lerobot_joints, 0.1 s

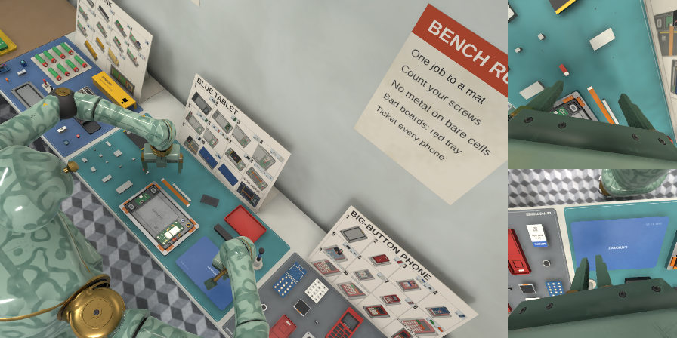R joints 101 70 -109 121 109 -90 69, 404 -324 86, 0 0 -100, -16 99 0, 13. L joints 83 25 -88 87 108 -102 -38, 519 109 53, 0 0 -100, 74 -68 0, 102. Torso joints 296. Base. Camera 57 -499 1282, 48 27 -84, 68 -72 15
{"right_j1.pos": 101.4, "right_j2.pos": 69.8, "right_j3.pos": -108.5, "right_j4.pos": 120.8, "right_j5.pos": 109.1, "right_j6.pos": -90.2, "right_j7.pos": 69.0, "right_grip.pos": 12, "left_j1.pos": 83.2, "left_j2.pos": 25.3, "left_j3.pos": -87.6, "left_j4.pos": 87.3, "left_j5.pos": 107.7, "left_j6.pos": -102.4, "left_j7.pos": -38.3, "left_grip.pos": 93, "t1.pos": 296.0, "forward.pos": 0.0, "left.pos": 0.0, "turn_left.pos": 0.0}

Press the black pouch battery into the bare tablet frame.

{"right_j1.pos": 101.4, "right_j2.pos": 69.8, "right_j3.pos": -108.5, "right_j4.pos": 120.8, "right_j5.pos": 109.1, "right_j6.pos": -90.3, "right_j7.pos": 69.0, "right_grip.pos": 12, "left_j1.pos": 83.3, "left_j2.pos": 30.9, "left_j3.pos": -87.0, "left_j4.pos": 86.1, "left_j5.pos": 108.0, "left_j6.pos": -101.1, "left_j7.pos": -34.1, "left_grip.pos": 93, "t1.pos": 296.0, "forward.pos": 0.0, "left.pos": 0.0, "turn_left.pos": 0.0}
